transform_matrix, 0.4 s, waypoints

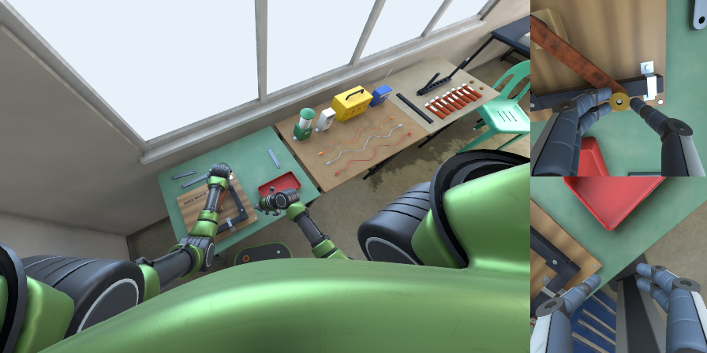R 322 -68 950, 0 0 -100, -32 -95 0, 49, tips 0 -34 145, 12 33 147, -12 33 147. L 542 123 901, -4 0 -100, 100 5 -4, 24, tips 0 24 145, 12 -18 147, -12 -16 147. Base. Camera 93 -12 1827, 43 -8 -90, -18 -98 0
right matrix: 0.946 -0.323 0.004 0.322 -0.323 -0.946 0.002 -0.068 0.003 -0.003 -1.000 0.950; gripper: 0.049; thumb: 0.000 -0.034 0.145; index: 0.012 0.033 0.147; middle: -0.012 0.033 0.147
left matrix: -0.051 0.998 -0.044 0.542 0.999 0.051 -0.002 0.123 0.000 -0.044 -0.999 0.901; gripper: 0.024; thumb: 0.000 0.024 0.145; index: 0.012 -0.018 0.147; middle: -0.012 -0.016 0.147
base: 0.000 0.000 0.000

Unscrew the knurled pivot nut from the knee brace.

right gripper: 0.050
left matrix: -0.086 0.995 -0.044 0.543 0.996 0.086 -0.004 0.124 0.000 -0.045 -0.999 0.901; gripper: 0.004; thumb: 0.000 -0.001 0.135; index: 0.012 0.000 0.139; middle: -0.012 0.001 0.139
